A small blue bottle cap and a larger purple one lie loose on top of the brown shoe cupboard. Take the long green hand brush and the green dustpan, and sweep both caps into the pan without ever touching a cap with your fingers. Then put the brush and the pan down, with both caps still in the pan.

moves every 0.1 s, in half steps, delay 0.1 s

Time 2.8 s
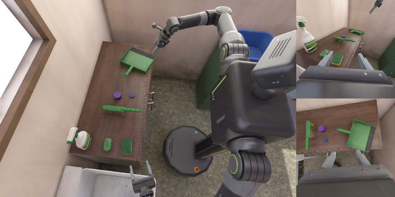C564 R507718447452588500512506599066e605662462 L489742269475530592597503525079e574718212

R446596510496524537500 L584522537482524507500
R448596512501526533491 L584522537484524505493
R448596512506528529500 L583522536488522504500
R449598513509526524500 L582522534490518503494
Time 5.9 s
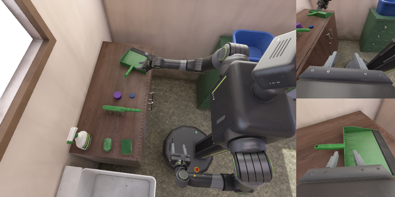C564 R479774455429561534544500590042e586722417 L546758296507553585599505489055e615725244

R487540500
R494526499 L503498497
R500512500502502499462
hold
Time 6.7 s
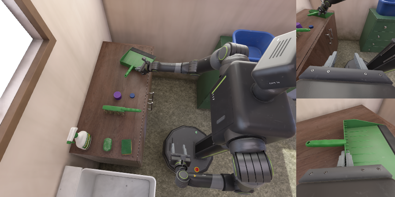C564 R475784455429562535544500590003e579722414 L546758296507553585599505489055e615725244

R503480495500498500500
R510464481500490500500
R524452460501482502500
R541454430501470502500
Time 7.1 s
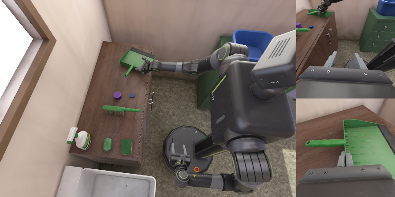C564 R476782454429562533543500590003e582722415 L546758296507553585599505489055e615725244

R552462406503458500500
R560474392503452500500
R561484388501450502500
R563484387501450502500
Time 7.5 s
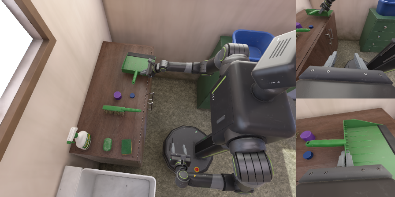C564 R487774435423563511513500599003e600724414 L546758296507553585599505489055e615725244

R564478389501450502500
R564472389500450503500
R565466390500452503500
R565462390501452502500
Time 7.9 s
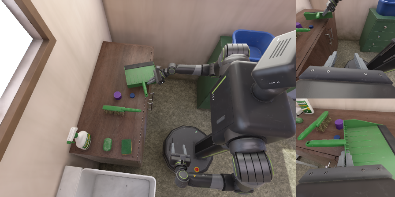C564 R501771410424562480475500597003e614724410 L546758296507553585599505489055e615725244

R567458392500452500500
R565460393498452501500
R566462395500452503500
R569472392501452502500
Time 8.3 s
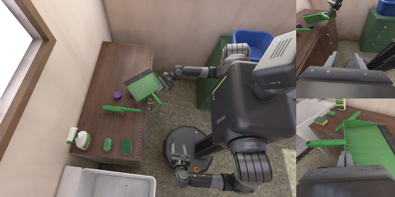C564 R514764390435562457446501584003e623723405 L546758296507553585599505489055e615725244

R571484391500450500500
R575492390498450501500
R574496391498450501500
R574508394498450501500
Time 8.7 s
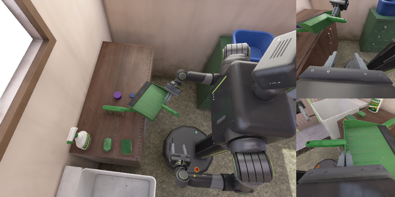C564 R529760366455562436418501558003e626726390 L546758296507553585599505489055e615725244

R570520399500452503500
R560542415500460503500
R547566434500468503500
R530578458499480506500
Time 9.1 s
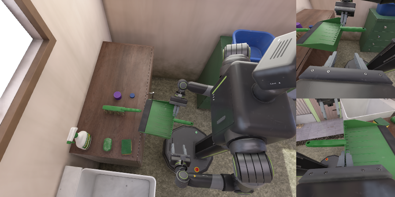C564 R546765342483562423402500521003e626727367 L546758295507553585599505489055e615725244

R515576483501492507500
R506556498 L501500502
R503530500500500503500 L501502502500502500500
R501510502500500503500
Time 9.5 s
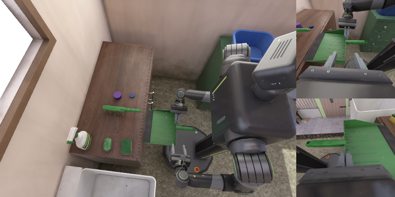C564 R550782336489562422401497512003e624727363 L546759295507553585599505489055e615725244

L501500502
hold
hold
hold
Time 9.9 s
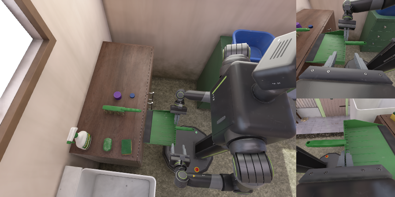C564 R550783336489562422401497512003e624727363 L546759296508553585599505488055e614725245

hold
R502496499498500504500
L504496502
hold
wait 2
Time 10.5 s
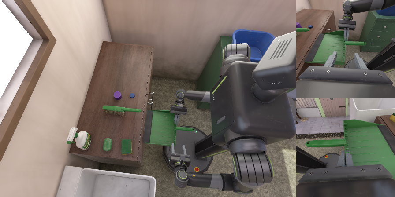C564 R550783336488562422401496512003e624727363 L546759296508553585599505488055e614725245

L502506512
L501518527500500500492
L505534547
L506546562500500500486
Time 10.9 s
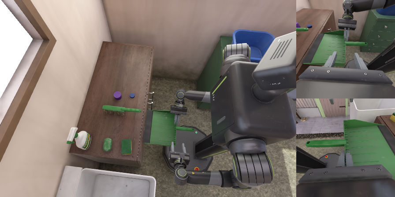C564 R550783336488562422401496512003e624727363 L546762300508552585599505488055e614726249

L506552562
L504556553500500500483
L503556536
L502550522
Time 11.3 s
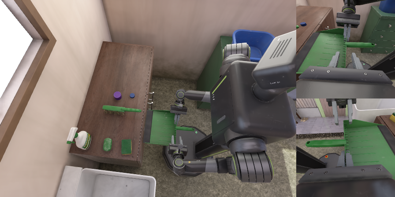C564 R550783336488562422401496512003e624727363 L547775313508552585599504488038e613727265

L503536510
L504524505
R503496500 L503512503
L501504502
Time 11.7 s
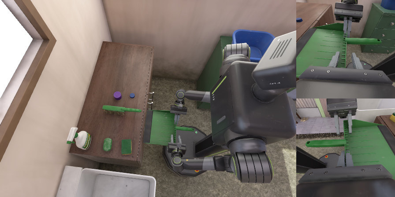C564 R550783336488562422401496512003e624727363 L547783315508552585599504488038e611728267

hold
hold
L502496499498500501462
hold
hold
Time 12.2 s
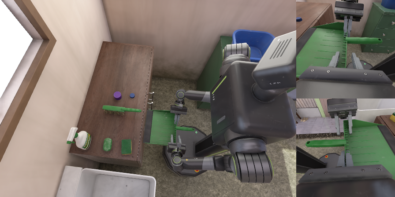C564 R550783336488562422401496512003e624727363 L547783315508553585599505488038e611728268

hold
hold
hold
hold
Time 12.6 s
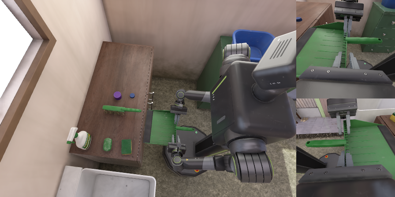C564 R550783336488562422401496512003e624727363 L547783315508553585599505488023e611728268

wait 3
R502496499500500500533
hold
R502498499500500500500
hold
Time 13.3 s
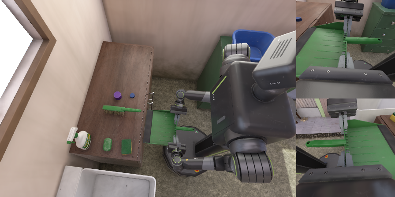C564 R550783336488562422401496512003e624727363 L547783315508553585599504488003e611728268

L501496502
hold
R503496500
hold
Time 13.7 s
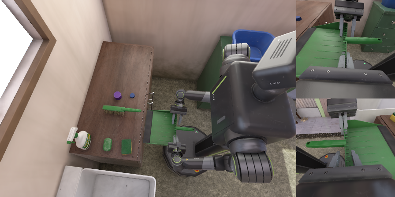C564 R550783336488562422401496512036e624727363 L547784315508553584599504488003e611728268

R501490502
R503478503
R499460506500502500500
R492440509502506499500
